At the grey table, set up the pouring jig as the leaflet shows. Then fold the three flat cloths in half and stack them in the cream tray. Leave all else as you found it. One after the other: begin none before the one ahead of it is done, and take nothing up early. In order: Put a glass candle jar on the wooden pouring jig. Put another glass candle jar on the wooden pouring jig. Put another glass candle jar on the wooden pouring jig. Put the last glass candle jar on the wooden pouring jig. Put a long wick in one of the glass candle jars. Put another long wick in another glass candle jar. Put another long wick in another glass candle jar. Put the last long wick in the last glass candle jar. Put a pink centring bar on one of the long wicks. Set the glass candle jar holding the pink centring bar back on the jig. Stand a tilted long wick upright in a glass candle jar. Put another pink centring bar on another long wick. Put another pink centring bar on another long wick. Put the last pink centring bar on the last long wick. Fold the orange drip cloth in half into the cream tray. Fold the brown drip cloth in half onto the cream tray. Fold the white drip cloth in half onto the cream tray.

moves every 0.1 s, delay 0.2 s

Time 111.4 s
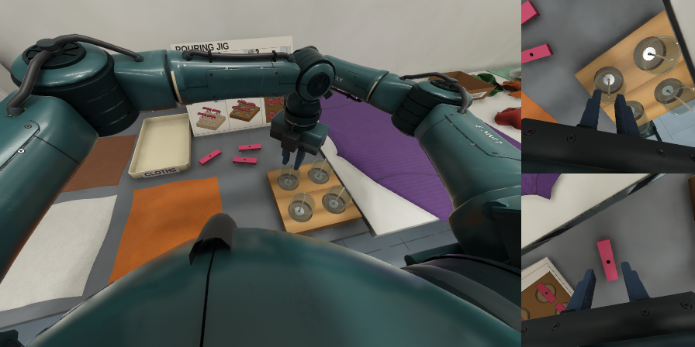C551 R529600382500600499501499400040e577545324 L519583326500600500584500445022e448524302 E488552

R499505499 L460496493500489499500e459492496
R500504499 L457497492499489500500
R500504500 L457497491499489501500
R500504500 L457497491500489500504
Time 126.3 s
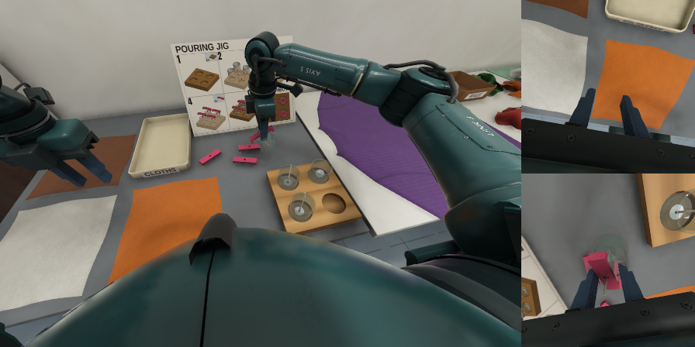C551 R498589360501600499517499401032e565541326 L415575303500600500598500521039e370527244 E488552

R483521518
R493525509
R498522503501500500500
R500527502
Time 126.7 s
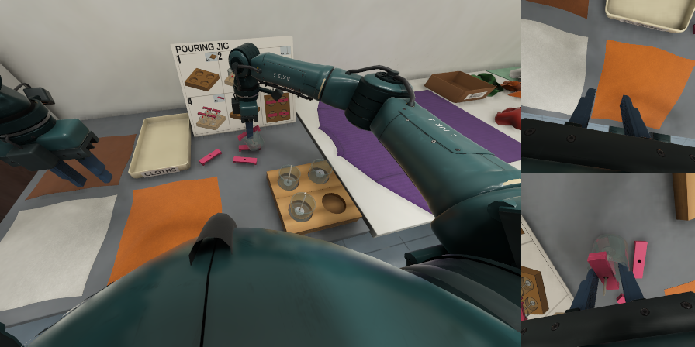C551 R490596368500600500513500401032e553544327 L415575304500600500598500521039e370527245 E488552

R500528502
hold
hold
hold
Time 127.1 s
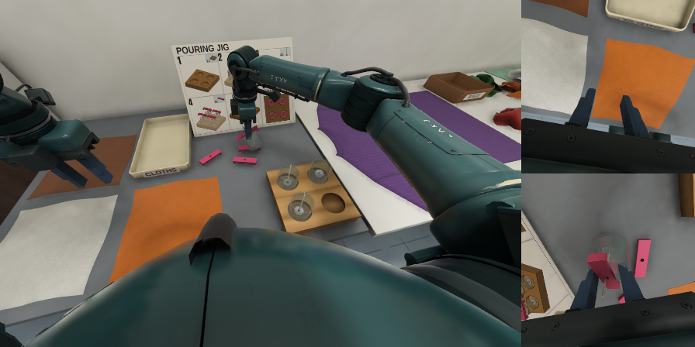C551 R489596369500600501513501401033e552544327 L415575304500600500598500521039e370527245 E488552

hold
hold
hold
hold
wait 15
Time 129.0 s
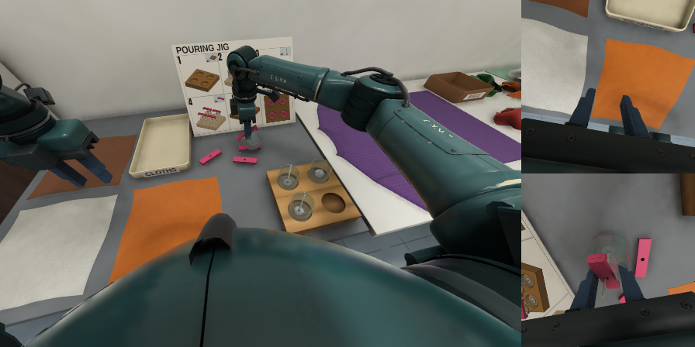C551 R489596369499600501514501401032e552544327 L415575304500600500598500521039e370527245 E488552

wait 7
R504525499
R504524499
R504522499
R504519499
R504516499
R504513499
R504510499
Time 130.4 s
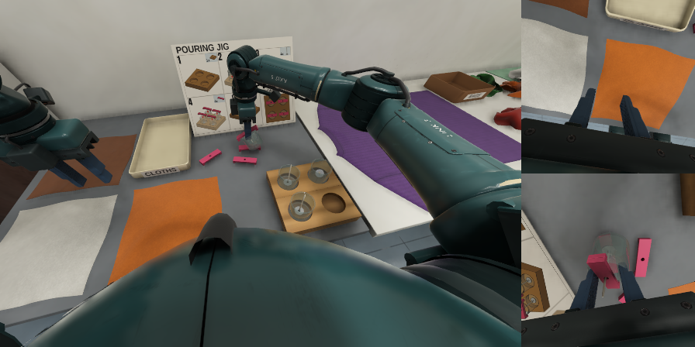C551 R489596369499600501514501401032e553544327 L415575304500600500598500521039e370527245 E488552

R504508499
R504505499
R503504499
R503502500
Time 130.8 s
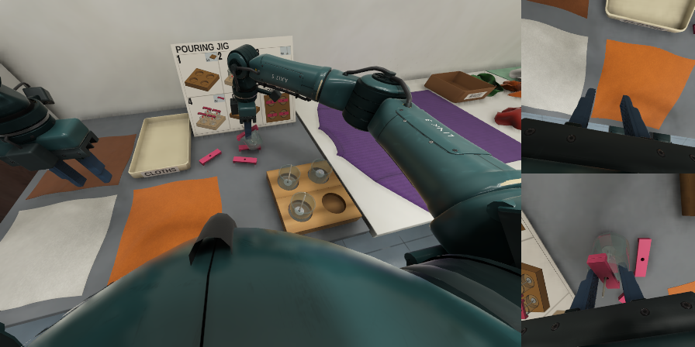C551 R489596368499600501514501401032e553544327 L415575304500600500598500521039e370527245 E488552

R502501500
hold
R501500500
hold
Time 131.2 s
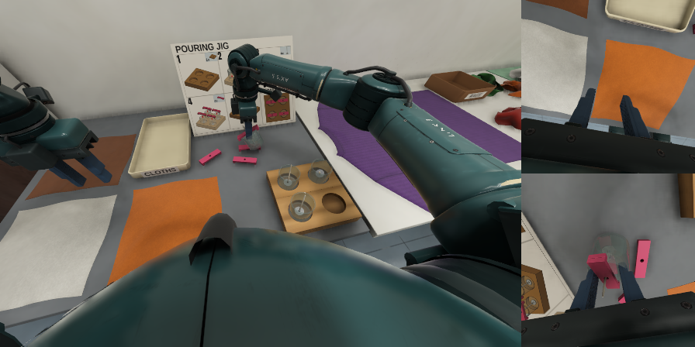C551 R490596368500600500513500401032e553543327 L415575304500600500598500521039e370527244 E488552

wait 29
R501500500
R502499500
R504499500
R505498501
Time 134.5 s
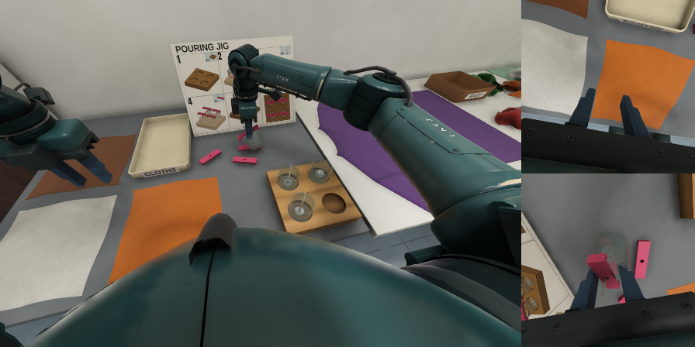C551 R490596368500600500513500401032e554543327 L415575303500600500598500521039e370527244 E488552

R506498501
R506499501
R505500501
R505500501
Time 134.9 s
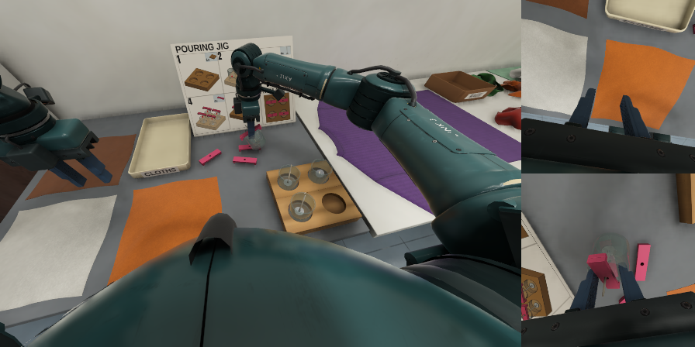C551 R493595368500600500513500401032e556543327 L415575303500600500598500521039e370527244 E488552

R506500501
R506499502
R506499501
R506499501
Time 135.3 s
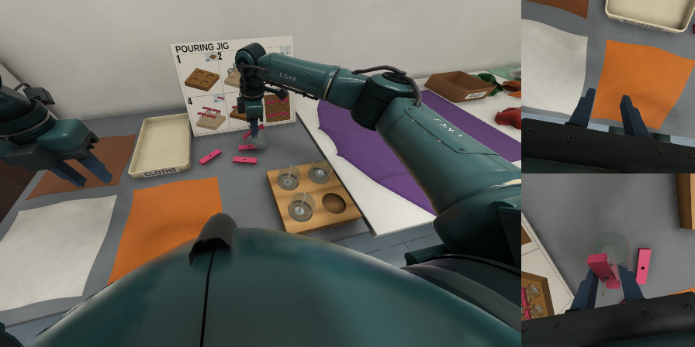C551 R495595369500600500513500401032e558543327 L415575303500600500598500521039e370527244 E488552

R506500501
R505500501
R505500501
R506500501
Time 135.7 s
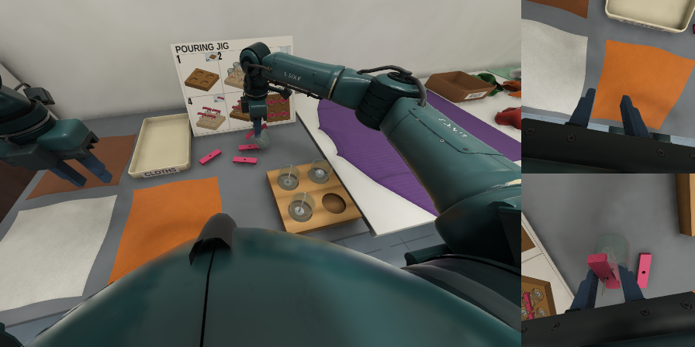C551 R498595370500600500513500401032e560543327 L415575303500600500598500521039e370527244 E488552

R506500501
R505500501500500501500
R505500501501500502500
R505500501501500502500
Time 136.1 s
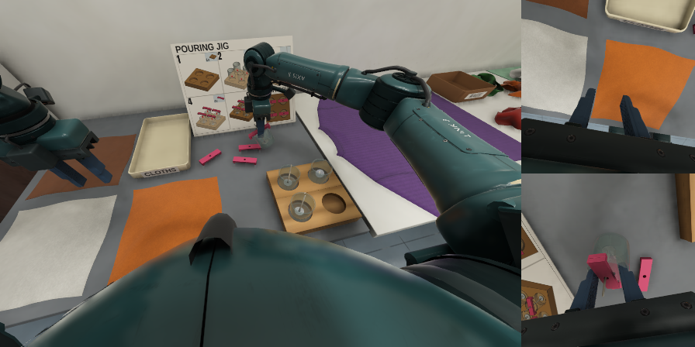C551 R500595370500600500514500401032e562543326 L415575303500600500598500521039e370527244 E488552

R505500501501500503500
R505501501501500504500
R505501501501500504500
R504500501501500504500
